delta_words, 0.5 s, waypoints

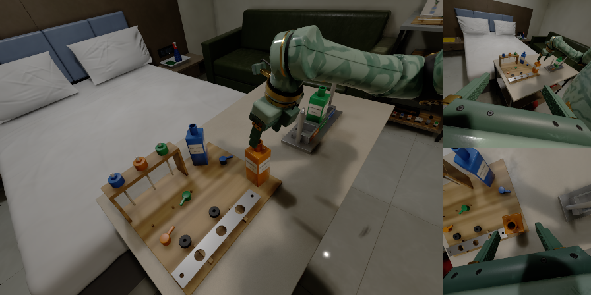R 71 323 392, -18 96 22, 77 0 64, 74. L -18 84 -228, -25 35 90, 97 6 25, 110. Base. Camera 509, -8 67 74, 99 12 0

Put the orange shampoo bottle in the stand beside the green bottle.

R left 6 down 2 near 10 ccw 1 L right 0 B500500500
